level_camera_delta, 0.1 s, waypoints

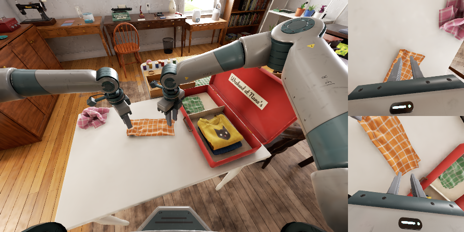R -9 510 423, 1 100 4, 62 -4 78, 32. L -232 516 409, 0 100 4, -63 -3 78, 28. Base. Head 0 48. Camera 586, 0 75 67, 100 0 0

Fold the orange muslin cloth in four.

R497498513499523501501 L501500511499477499500 B501500499 E499500
